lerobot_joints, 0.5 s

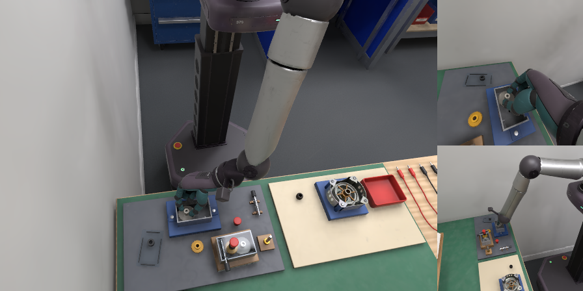R joints 3 79 -12 80 122 -40 5, 534 -248 66, 35 -29 -89, -64 -77 0, 7, tips 16 31 124, 16 62 125, 7 44 70, -10 41 62, -21 40 56. Torso joints 902. Camera 806 -297 803, -51 21 -83, 25 97 9
{"j1.pos": 2.9, "j2.pos": 78.5, "j3.pos": -11.6, "j4.pos": 80.5, "j5.pos": 122.4, "j6.pos": -40.1, "j7.pos": 5.0, "grip.pos": 7, "thumb_x.pos": 15.7, "thumb_y.pos": 31.0, "thumb_z.pos": 124.4, "index_x.pos": 15.9, "index_y.pos": 62.0, "index_z.pos": 125.0, "middle_x.pos": 6.7, "middle_y.pos": 44.0, "middle_z.pos": 69.9, "ring_x.pos": -9.5, "ring_y.pos": 41.1, "ring_z.pos": 61.9, "little_x.pos": -21.2, "little_y.pos": 40.3, "little_z.pos": 55.8, "t1.pos": 902.4}

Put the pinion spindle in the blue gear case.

{"j1.pos": 2.0, "j2.pos": 74.8, "j3.pos": -11.1, "j4.pos": 83.1, "j5.pos": 121.8, "j6.pos": -40.8, "j7.pos": 4.0, "grip.pos": 8, "thumb_x.pos": 14.7, "thumb_y.pos": 30.7, "thumb_z.pos": 124.1, "index_x.pos": 14.8, "index_y.pos": 62.8, "index_z.pos": 125.0, "middle_x.pos": 6.1, "middle_y.pos": 43.9, "middle_z.pos": 73.4, "ring_x.pos": -10.2, "ring_y.pos": 41.1, "ring_z.pos": 65.2, "little_x.pos": -21.2, "little_y.pos": 40.3, "little_z.pos": 57.8, "t1.pos": 902.4}
